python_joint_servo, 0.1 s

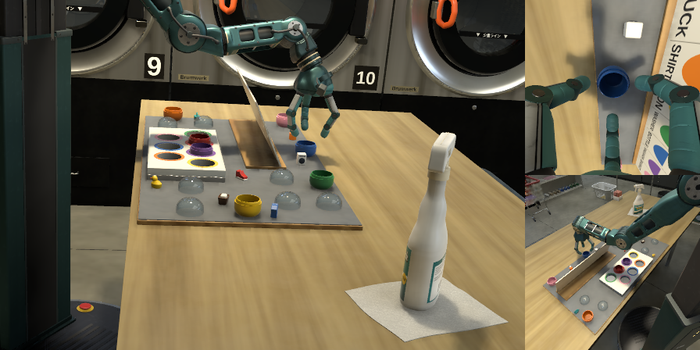R joints -45 34 65 -26 -69 -138, 492 344 81, -1 -1 -100, -100 -10 1, 66, tips 0 -41 152, 36 21 153, -35 20 152. Torso joints 716. Base. Camera 1205 -1396 560, -41 86 -31, 89 45 8
arm.servo_j([-0.778, 0.587, 1.143, -0.446, -1.202, -2.412])
arm.gripper.move(0.066)
arm.move_thumb(0.000, -0.041, 0.152)
arm.move_index(0.036, 0.021, 0.153)
arm.move_middle(-0.035, 0.020, 0.152)
torso.move(0.716)
base.move(0.000, 0.000, 0.000)

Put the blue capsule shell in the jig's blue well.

arm.servo_j([-0.779, 0.581, 1.143, -0.451, -1.187, -2.403])
arm.move_thumb(0.000, -0.040, 0.152)
arm.move_index(0.035, 0.021, 0.153)
arm.move_middle(-0.036, 0.021, 0.152)
base.move(0.000, 0.000, 0.001)
